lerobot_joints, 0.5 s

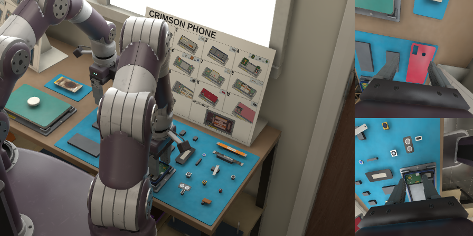R joints -22 32 24 107 1 17 -68, 385 -60 37, 0 0 -100, -100 2 0, 44. L joints 3 45 15 82 0 39 -95, 525 217 68, 0 0 -100, 100 -2 0, 78. Torso joints 716. Base. Camera -397 -586 1066, 63 38 -67, 52 -85 1
{"right_j1.pos": -21.5, "right_j2.pos": 32.1, "right_j3.pos": 24.0, "right_j4.pos": 106.9, "right_j5.pos": 0.8, "right_j6.pos": 16.7, "right_j7.pos": -68.3, "right_grip.pos": 47, "left_j1.pos": 3.4, "left_j2.pos": 44.8, "left_j3.pos": 14.5, "left_j4.pos": 81.5, "left_j5.pos": 0.2, "left_j6.pos": 39.0, "left_j7.pos": -94.8, "left_grip.pos": 83, "t1.pos": 716.0, "forward.pos": 0.0, "left.pos": 0.0, "turn_left.pos": 0.0}

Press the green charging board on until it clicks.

{"right_j1.pos": -20.9, "right_j2.pos": 32.1, "right_j3.pos": 23.5, "right_j4.pos": 106.4, "right_j5.pos": 0.5, "right_j6.pos": 17.8, "right_j7.pos": -68.7, "right_grip.pos": 47, "left_j1.pos": 3.4, "left_j2.pos": 44.8, "left_j3.pos": 14.5, "left_j4.pos": 81.5, "left_j5.pos": 0.2, "left_j6.pos": 39.1, "left_j7.pos": -94.8, "left_grip.pos": 83, "t1.pos": 716.0, "forward.pos": 0.0, "left.pos": 0.0, "turn_left.pos": 0.0}
